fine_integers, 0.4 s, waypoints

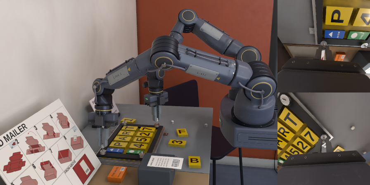R 468 -56 869, 0 0 -100, -62 -78 1, 13. L 629 252 870, 1 22 -97, -100 5 0, 13. Base. Camera 202 1341 1413, 23 -93 -28, -97 -23 -4
46841,-5571,86894,29630,-10301,-49,1269,62864,25226,86984,-20523,21474,2338,1260,0,0,0

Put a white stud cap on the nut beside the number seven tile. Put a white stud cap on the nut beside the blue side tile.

46818,-5573,86133,29627,-10303,-56,13,62961,25242,86267,-20518,21480,2340,10,17,-13,-1
